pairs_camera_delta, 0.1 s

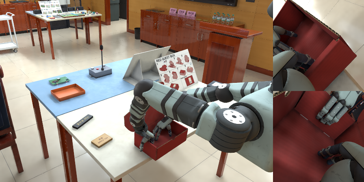R 151 259 1348, 1 93 36, -91 16 -39, 81, tips 14 -7 104, 18 87 105, 5 92 104, -11 88 102. L 47 290 1217, -18 93 31, -70 10 -70, 51, tips 13 -8 105, 17 -72 105, 3 -72 105, -10 -71 102. Base. Camera 1629, 2 -89 -45

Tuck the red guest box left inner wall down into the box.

R: position x=+9 y=+10 z=+8 rotation rx=-0.1 ry=+0.9 rz=-0.8 grip=-1 thumb thumb_x=-1 thumb_y=-2 thumb_z=-1 index index_x=+0 index_y=+0 index_z=+0 middle middle_x=-2 middle_y=-5 middle_z=+2 ring ring_x=+0 ring_y=+0 ring_z=+0 | L: position x=-8 y=+1 z=-6 rotation rx=-1.7 ry=-0.9 rz=+1.3 grip=-15 thumb thumb_x=+0 thumb_y=+0 thumb_z=+0 index index_x=+0 index_y=+9 index_z=+0 middle middle_x=+0 middle_y=+9 middle_z=-2 ring ring_x=+0 ring_y=+4 ring_z=+0 | base forward=+0 left=+0 turn_left=+0.0
